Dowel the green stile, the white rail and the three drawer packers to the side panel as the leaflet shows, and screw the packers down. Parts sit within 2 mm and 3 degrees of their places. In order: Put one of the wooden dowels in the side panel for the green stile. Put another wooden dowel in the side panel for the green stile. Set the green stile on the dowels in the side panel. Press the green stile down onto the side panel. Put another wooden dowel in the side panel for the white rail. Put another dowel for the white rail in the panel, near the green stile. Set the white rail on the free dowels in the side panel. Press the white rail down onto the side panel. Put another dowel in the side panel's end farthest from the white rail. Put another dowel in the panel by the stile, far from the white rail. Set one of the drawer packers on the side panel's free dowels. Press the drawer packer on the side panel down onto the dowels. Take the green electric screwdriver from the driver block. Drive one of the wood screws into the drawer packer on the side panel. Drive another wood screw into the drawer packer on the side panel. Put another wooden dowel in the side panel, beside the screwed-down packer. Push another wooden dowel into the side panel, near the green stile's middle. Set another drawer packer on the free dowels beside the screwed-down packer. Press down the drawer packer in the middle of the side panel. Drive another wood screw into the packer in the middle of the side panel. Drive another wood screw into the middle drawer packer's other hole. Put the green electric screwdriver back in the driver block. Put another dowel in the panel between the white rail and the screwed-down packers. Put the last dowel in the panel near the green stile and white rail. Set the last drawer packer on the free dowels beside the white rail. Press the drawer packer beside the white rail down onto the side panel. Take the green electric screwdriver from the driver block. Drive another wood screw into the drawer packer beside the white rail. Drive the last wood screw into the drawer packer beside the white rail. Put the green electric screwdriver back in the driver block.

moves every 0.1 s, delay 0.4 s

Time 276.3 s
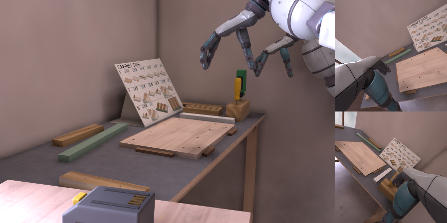C512 R622548672500600500402500519119t521487652i530630654m506630655e711584650 L551527549500600500598500482119t521513652i530370654m506370654e618510443

hold
R500499500 L500502500
R500498500 L500506500
Re494504504 L500511500500500499500e497510500
Re490508507 L500514500e494515500
Re490510512 L500517500e492519499
Re494505526 L499510500500500500500e492517499
Re502502538 L500512500e492519500
Re506501544 L501515500e492522500
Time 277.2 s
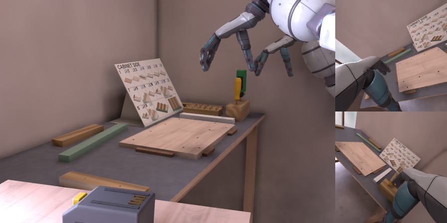C512 R622548672500600500402500519119t521487652i530630654m506630655e710584650 L551529549500600500598500482119t521513652i530370654m506370654e618511442

R501499503 L501501503e501500500
L502527505e504509501
hold
hold
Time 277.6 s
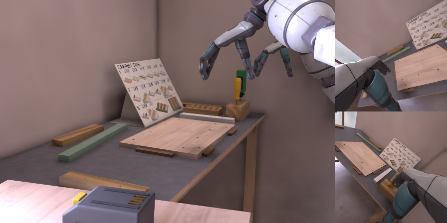C512 R621548671501600500402501519119t521487652i530630654m506630655e708587657 L551535548501600500598499482119t521513652i530370654m506370654e615519442

hold
L502503501
B500501499
B501504497
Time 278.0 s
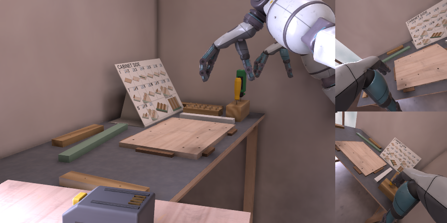C512 R621548671500600500402500519119t521486652i530630654m506630655e708587657 L550536549502600500598498482119t521514652i530370654m506370654e615519442

R501500501 B502506495
B503509493
B504512491
B505515489
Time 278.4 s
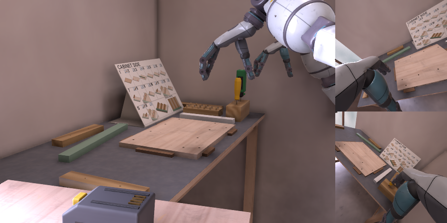C512 R621548671500600500402500519119t521486652i530630654m506630655e708587657 L551536549502600500598498482119t521514652i530370654m506370654e615519442

B505517487
B506519485
B507521483
B508523481
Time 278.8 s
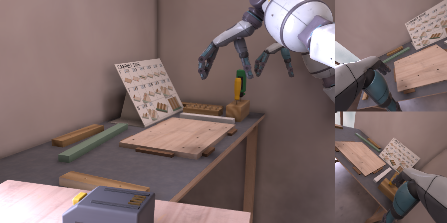C512 R623548670500600500402500521119t521486652i530630654m506630655e708587654 L549535550501600500598499480119t521514652i530370654m506370654e611518441

B508526479
B509528477
B510530476
B511531475
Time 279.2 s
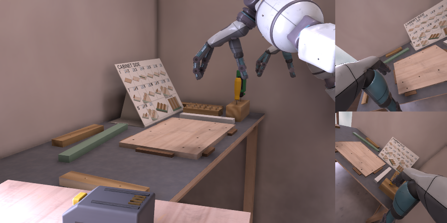C512 R623548667500600500403500526119t521486652i530630654m506630655e708587648 L545535550501600500597499476119t521514652i530370654m506370654e602518439

B511533473
B511534472
B512536471
B513537470
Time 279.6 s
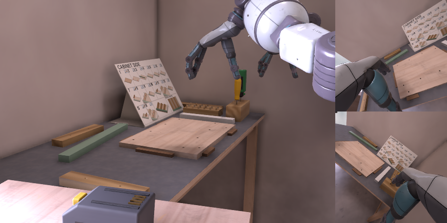C512 R625548663500600500405500532119t521486652i530630654m506630655e708587638 L539535551501600500595499470119t521514652i530370654m506370654e589518437

B513539468
B513540468
B514540467
B514541467
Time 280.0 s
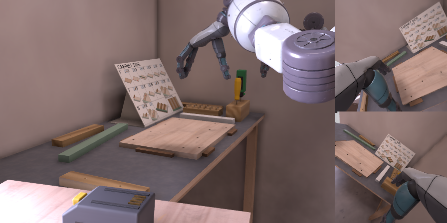C512 R626548657500600500408500539119t521486652i530630654m506630655e707587626 L532535552501600499593498463119t521514652i530370654m506370654e572518435

B514541466
B514542466
B514542466
B514542467
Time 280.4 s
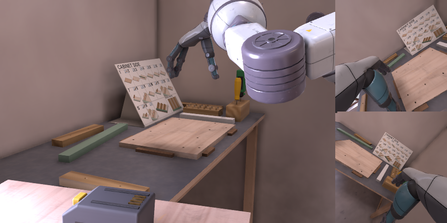C512 R627548651500600500412500548119t521486652i530630654m506630655e705587612 L523535555501600499589498454119t521514652i530370654m506370654e552518434

B514541467
B514541467
B514540466
B514540467
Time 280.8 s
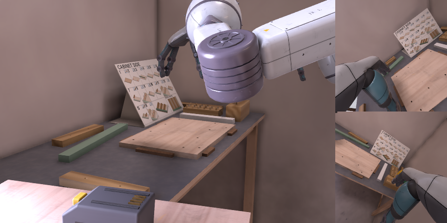C512 R627548644500600500417500556119t521486652i530630654m506630655e701587597 L514535559501600499584498446119t521514652i530370654m506370654e532518436

B513539468
B513538470
B512537470
B512536471
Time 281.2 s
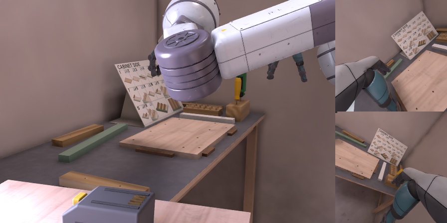C512 R626548637500600500423500564119t521486652i530630654m506630655e695587584 L506536563501600499578498438119t521514652i530370654m506370654e511518439

B511534472
B511532474
B510530475
B510529477
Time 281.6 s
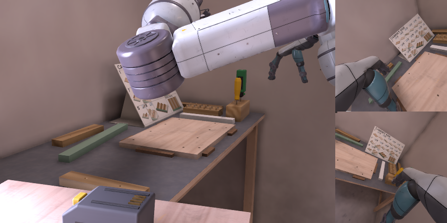C512 R625548631500600500429500570119t521486652i530630654m506630655e689587571 L499535568501600499572498431119t521514652i530370654m506370654e493518444

B509527478
B508525480
B507523481
B506521484
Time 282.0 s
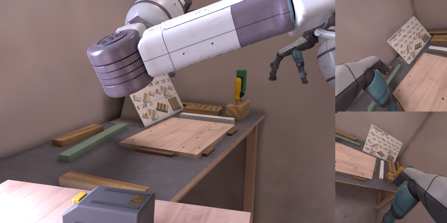C512 R624548626500600500435500576119t521486652i530630654m506630655e683587561 L493536573501600499567498426119t521514652i530370654m506370654e478518450

B506518485
B505515488
B504513489
B503510492
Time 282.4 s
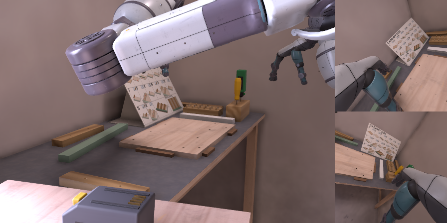C512 R623548622500600500439500579119t521486652i530630654m506630655e678587554 L489536577501600499562498422119t521514652i530370654m506370654e466518455

B503508493
B502505496
hold
hold
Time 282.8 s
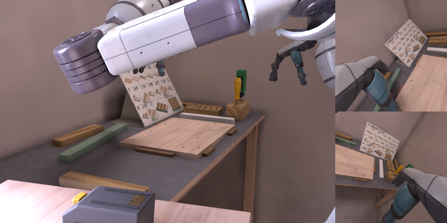C512 R622548619500600500442500582119t521486652i530630654m506630655e675587549 L486536579501600499559498419119t521514652i530370654m506370654e459518458

hold
hold
hold
hold
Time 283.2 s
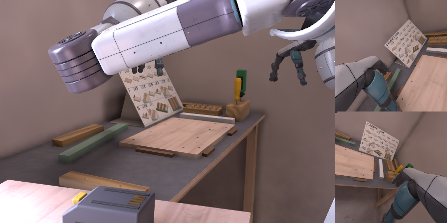C512 R621548619500600500443500582119t521486652i530630654m506630655e673587548 L485536581501600499558498419119t521514652i530370654m506370654e457518460

R500502500 L500503500e501506501
R501511500499500499500e518504502 L500513500499500499500e505526505
R501523499498500499500e532509505 L501526500e508549510
R501530499e538514506 L501532500499500499500e509561513
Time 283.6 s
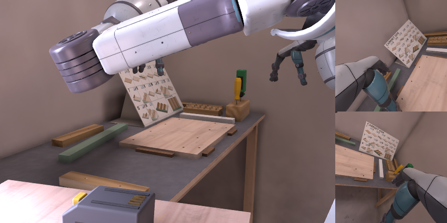C512 R622548619500600500443500582119t521486652i530630654m506630655e673587548 L486535581501600499558499419119t521514652i530370654m506370654e457518460

R500528500e536515507 L500528501e509560514
R500522500e535511509 L499520501e509554515
R500517500501500501500e533507512 L500514500501500502500e509548517
R498511500501500502500e551491521 L500506500e508542520
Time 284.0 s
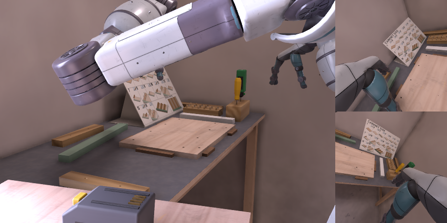C512 R622553618501600499444502582119t521486652i530630654m506630655e680588548 L486541580502600498558497419119t521514652i530370654m506370654e458529461

R496504499500500503500e578459524 L500497501e507527517
R501498502500500501500e568451520 L500495501500500501500e505511510
R504495502e533470507
hold
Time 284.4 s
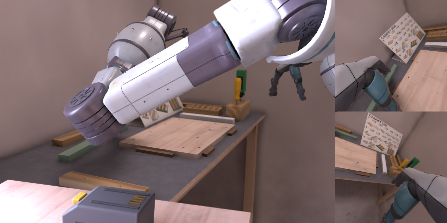C512 R622564618501600499443502582119t521486652i530630654m506630655e695593552 L486552580502600498558497418119t521514652i530370654m506370654e462552466

hold
L499489500e492487502
L500475500e484474505
L497457500500501500500e483467512
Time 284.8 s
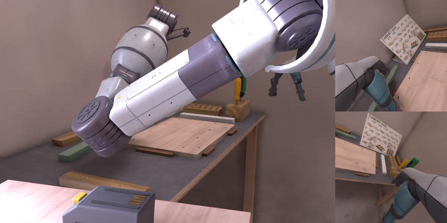C512 R622563619500600500443500582119t521486652i530630654m506630655e718579561 L486550581501600499558499419119t521514652i530370654m506370654e464559471

L494448500500503500500e485466515
L487441500500506500500e477448505
L481443499500508500500e469431488
L475445497500510499500e473435481
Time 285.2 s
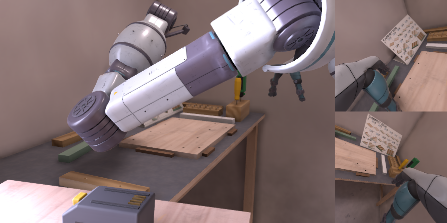C512 R621563619500600500443500582119t521486652i530630654m506630655e718579560 L485546580501600499558499419119t521514652i530370654m506370654e461554472

L470447496501512499500e484455486
L466451497501515499500e491472491
L462454498501517499500
L457457498501518500500
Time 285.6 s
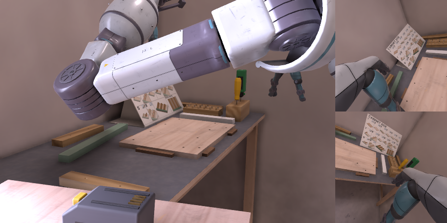C512 R622564619500600500443500582119t521486652i530630654m506630655e718579560 L481523581500600498552499414119t521514652i530370654m506370654e452533474

L456460498501518500500
L464471497501515500500
L475480498501510500500
L488491499
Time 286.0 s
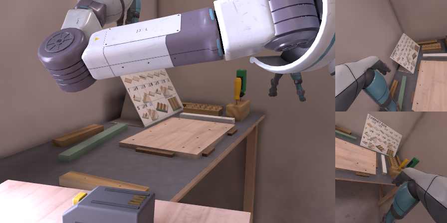C512 R622564619500600500443500582119t521486652i530630654m506630655e718579560 L467502579500600499533499406119t521514652i530370654m506370654e447518470

L497496500500501500500
hold
hold
hold
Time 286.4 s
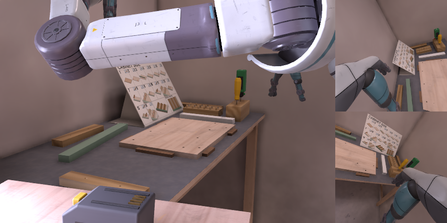C512 R621563619500600500443500582119t521486652i530630654m506630655e718579560 L452489578500600500512500401119t521514652i530370654m506370654e446512470

R499500500
R498501501
R496501502
R494501503499500501500
R492501504498500502500
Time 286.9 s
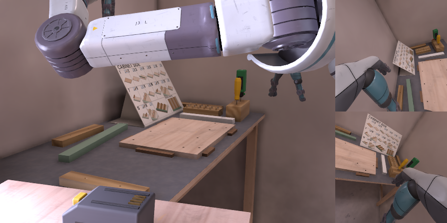C512 R621563619500600500443500582119t521486652i530630654m506630655e718579560 L451488578501600500511500401119t521514652i530370654m506370654e446511470

R490502504498500502500
R488503505498499502500
R485503506498499502500
R483503507498500503500e491500510
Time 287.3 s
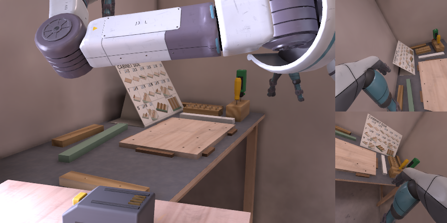C512 R620564619499600499443500582119t521486652i530630654m506630655e717579562 L451488578500600500511500401119t521514652i530370654m506370654e446511470

R481502507497500503500e490499512
R479502507497499503500e488500513
R477503508497499503500e485500514
R475503508497499503500e484500515
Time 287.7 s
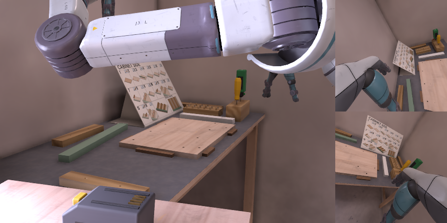C512 R615565621497600496443502582119t521486652i530630654m506630655e714580565 L452488578500600500511500401119t521514652i530370654m506370654e446511470

R474502509496499503500e483499516
R472502509496499503500e483498517
R470503509496500503500e482498518
R468503509496500503500e481497519
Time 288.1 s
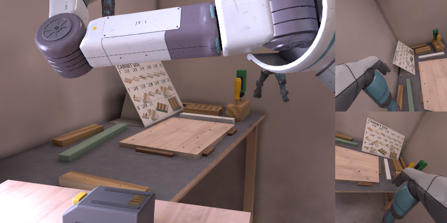C512 R606566624493599492442503581119t521486652i530630654m506630655e709580571 L452488578500600500511500401119t521514652i530370654m506370654e446511470

R467502509496499503500e480495520
R466501509497499502500e480493521
R466501509497500502500e479492521
R465501509496500502500e479491522
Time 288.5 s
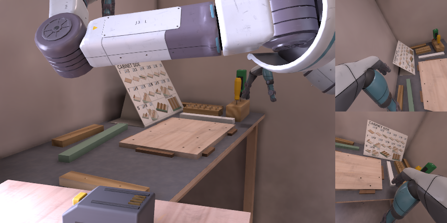C512 R594567628490598486441506580119t521486652i530630654m506630655e701578578 L451488578500600500511500401119t521514652i530370654m506370654e446511470

R465501509496500501500e479489522
R464501509497500501500e478487522
R464500509497500501500e478485522
R465500509497500500500e478484522
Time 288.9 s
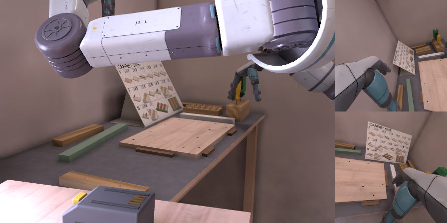C512 R580568631488597480440509579119t521486652i530630654m506630655e692576587 L451488578500600500511500401119t521514652i530370654m506370654e446511470

R466500510498501500500e478482522
R466499511498502499500e479480522
R468500511498502499500e479479522
R469499512499502498500e480477521
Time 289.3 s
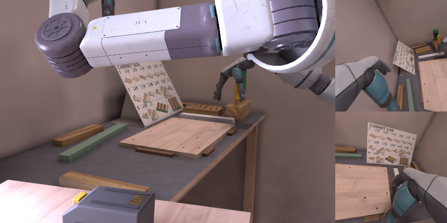C512 R565568635487596474440513579119t521486652i530630654m506630655e682570597 L451488578500600500511500401119t521514652i530370654m506370654e446511470

R471500513500502498500e481476520
R473498514500503498500e481474520
R476499515500504498500e482473518
R477498517501504497500e483472517
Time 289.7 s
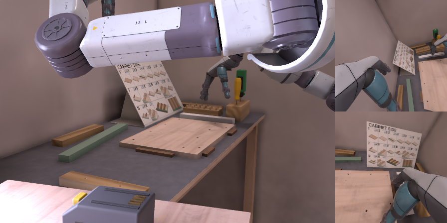C512 R551568639489595471441517579119t521486652i530630654m506630655e673562607 L451488578500600500511500401119t521514652i530370654m506370654e446511470

R479496519502504497500e483470517
R482497520502505497500e485470516
R485495521502506497500e486470514
R487493523503506497500e487469513
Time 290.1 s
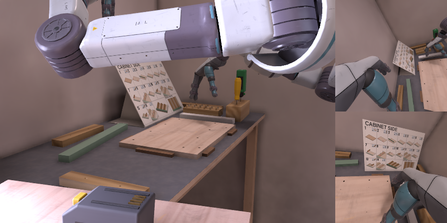C512 R539568644492595470445521581119t521486652i530630654m506630655e664551615 L451489578500600500511500401119t521514652i530370654m506370654e446511470

R489493524503506497500e488469512 L500500500
R492492526504506497500e489470510
R494490528504507498500e490468509
R496490528504507498500e492468508
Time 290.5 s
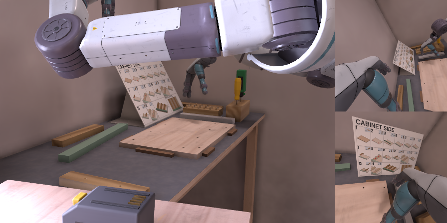C512 R532566653495596473452522585119t521486652i530630654m506630655e657538622 L451488578500600500511500401119t521514652i530370654m506370654e446511470

R499489528504507498500e492468508
R500487528505507498500e493471506
R502486529505507498500e493472505
R504485529505507498500e494472504
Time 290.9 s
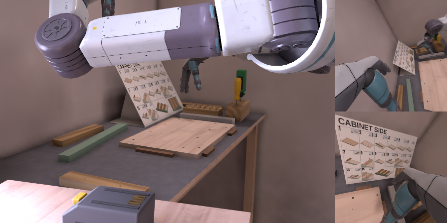C512 R528563664497597477460520590119t521486652i530630654m506630655e651525626 L451488578500600500511500401119t521514652i530370654m506370654e446511470

R505485528505507498500e494472504
R505484527505507499500e496474503
R506484526505506499500e497477502
R507483525505506499500e497478501
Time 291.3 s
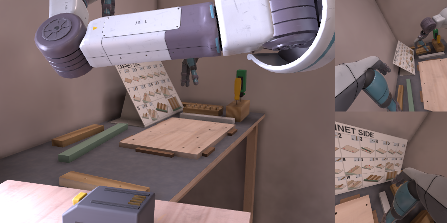C512 R528558676499599483470516594119t521486652i530630654m506630655e648513629 L451488578500600500511500401119t521514652i530370654m506370654e446511470

R508483523504506499500e499479500
R508485521504505499500e498481500
R508486520504505499500e499483500
R507486517504505500500e499484500
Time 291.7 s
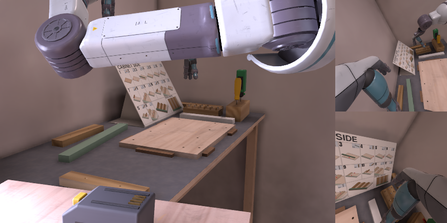C512 R530552688499599489480510597119t521486652i530630654m506630655e646502630 L451488578500600500511500401119t521514652i530370654m506370654e446511470

R507488515503504500500e500487500
R506488514503503500500e500488500
R506492511502503500500e499491500
R504492509502502500500e499492500
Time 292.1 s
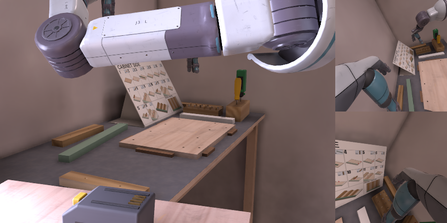C512 R533545697500600495488505599119t521486652i530630654m506630655e645494630 L451488578500600500511500401119t521514652i530370654m506370654e446511470

R503493506502501500500
R502498503
hold
R500499500500501500500
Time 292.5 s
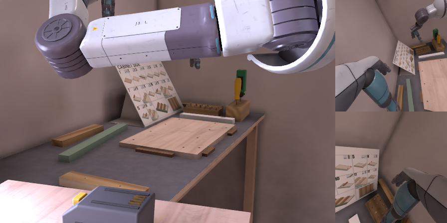C512 R536541703500600498493502600119t521486652i530630654m506630655e645489630 L451489578501600500511500401119t521514652i530370654m506370654e446511470

hold
hold
hold
Ri499500500m500495500
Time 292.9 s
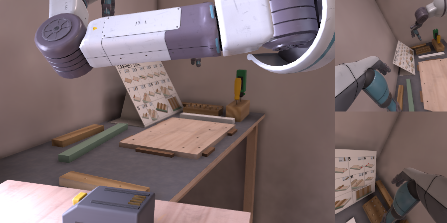C512 R537539705500600500494500600119t521486652i530630654m506630655e645488630 L451488578500600500511500401119t521514652i530370654m506370654e446511470

Ri497500500m500471496
Ri494500500m501438475
Ri493500499m502438452
Rm502462449
Rm502486470
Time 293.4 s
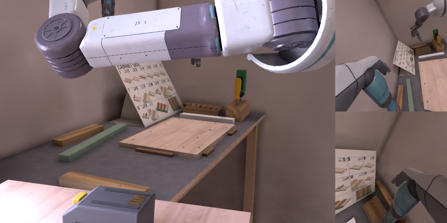C512 R537539704500600500495500600119t521486652i530630654m506629654e645488630 L451488578500600500511500401119t521514652i530370654m506370654e446511470

hold
Rm500498493
R500501501t500501500i500499500
R499509501t500504501i500495500
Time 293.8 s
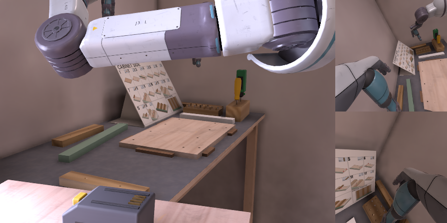C512 R537539704500600500495500600086t521486652i522626654m508559608e645488630 L451488578500600500511500401119t521514652i530370654m506370654e446511470

R499521500t500507501i500493500
R499538500500499500500t500509501i500494499e499515501
R498551501t500510500i500494498e499520500
R498557501t499511500i499493499e497524500
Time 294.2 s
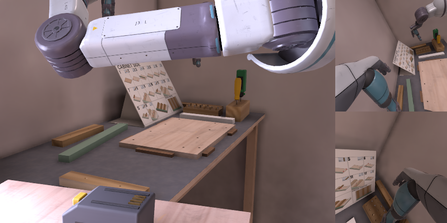C512 R537539705500600500495500600083t522487652i522624654m508555594e645488630 L451488578500600500511500401119t521514652i530370654m506370654e446511470

R498559500t499511500i499492500e496526499
R498558500501500500500t500511500i500490496e496527498
R497556500t500509498i501490490e493526498
R498549499t501510491i502490485e494523498
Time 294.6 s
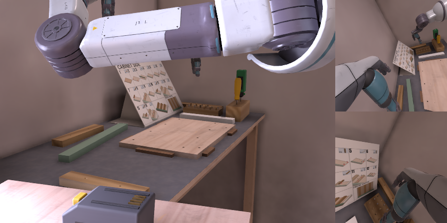C512 R536553705500600500494500600067t522497653i522613655m508555593e644493630 L451488578500600500511500401119t521514652i530370654m506370654e446511470

R499536500t503511484i503491485e495517498
R500521501t502509483i502491491
R499514500t501507489i501491497
R500508500t500508495i501491499
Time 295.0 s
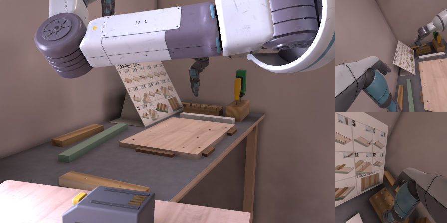C512 R535577705500600500494500600046t521511653i522600650m508555593e642504630 L451488578500600500511500401119t521514652i530370654m506370654e446511470

Rt500509499i501490500
Rt500508500i501495500
R500500500500499500500i500495500
Rt500506500i500497500
